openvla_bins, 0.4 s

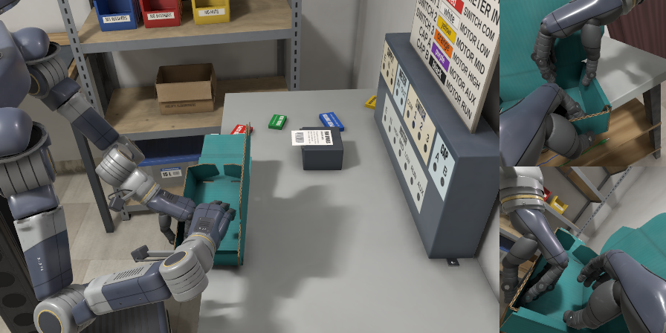R -83 135 1007, 14 29 95, 13 -95 27, 47, tips 18 7 125, 21 69 125, 4 69 125, -13 70 121, -27 72 109. L -145 179 1054, 20 89 40, -97 13 19, 1, tips 16 -28 123, 21 -43 123, 4 -44 124, -13 -50 121, -28 -50 109. Base. Camera 1614, -4 -79 -61

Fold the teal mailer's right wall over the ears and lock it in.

125 134 125 80 119 133 113 127 140 128 128 128 128 128 128 128 128 128 128 128 128 128 128 128 128 128 128 128 0 128 128 128 128 128 128 128 128 128 128 128 128 128 128 128 128 128 128
